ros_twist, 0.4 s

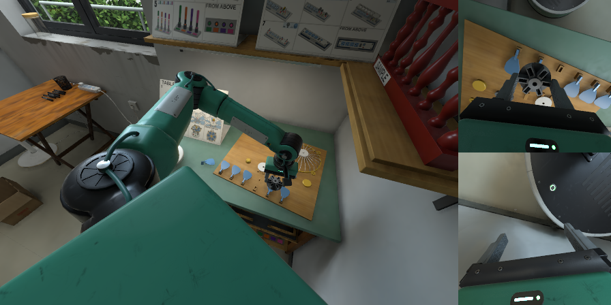R -81 -305 435, 0 1 -100, 64 77 1, 110. L 491 180 886, 0 0 -100, -49 87 0, 62. Base. Head 46 49. Camera 106 57 1471, 46 47 -75, 72 -70 0

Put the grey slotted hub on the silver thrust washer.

right_twist: {linear: {x: 0.000, y: 0.000, z: 0.000}, angular: {x: 0.00, y: 0.00, z: 0.00}}
right_gripper: {position: 0.110}
left_twist: {linear: {x: -0.107, y: 0.247, z: 0.069}, angular: {x: 0.00, y: 0.00, z: 0.47}}
left_gripper: {position: 0.052}
cmd_vel: {linear: {x: 0.000, y: 0.000}, angular: {z: 0.000}}
head: {pan: 0.00, tilt: 0.00}
